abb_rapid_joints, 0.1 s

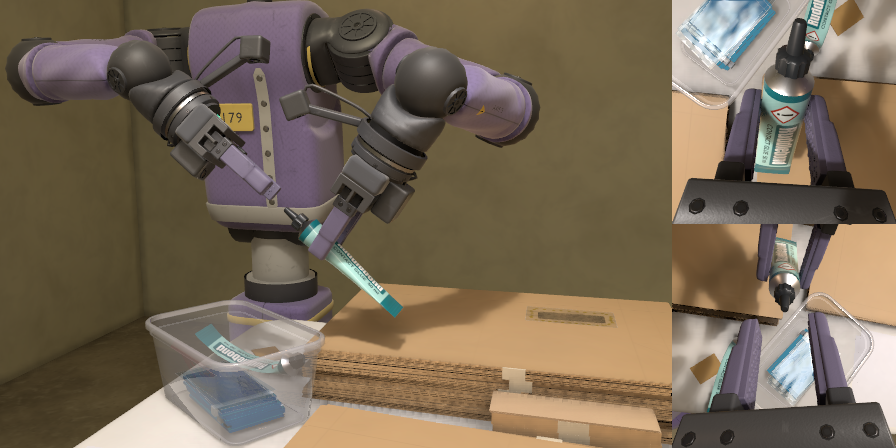R joints 89 13 -90 88 -78 40 136, 369 156 214, -1 77 -64, 94 22 26, 30. L joints 47 61 -35 91 100 -88 -70, 369 226 159, 0 -56 -83, -100 -1 0, 28. Torso joints 327. Camera 957 448 284, -93 -34 -17, -34 94 -2
T_ROB_R: MoveAbsJ [89.3,12.7,-90.3,87.6,-77.9,40.2,135.8], vmax, fine, tool0;
T_ROB_R: g_MoveTo 30.0;
T_ROB_L: MoveAbsJ [47.1,60.9,-35.5,90.6,100.2,-88.0,-70.2], vmax, fine, tool0;
T_ROB_L: g_MoveTo 27.7;
Set_torso [326.7];

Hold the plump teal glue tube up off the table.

T_ROB_R: MoveAbsJ [89.3,12.0,-91.2,87.0,-77.9,39.0,142.6], vmax, fine, tool0;
T_ROB_L: MoveAbsJ [47.1,60.9,-35.2,90.3,100.5,-88.2,-71.0], vmax, fine, tool0;
T_ROB_L: g_MoveTo 25.4;
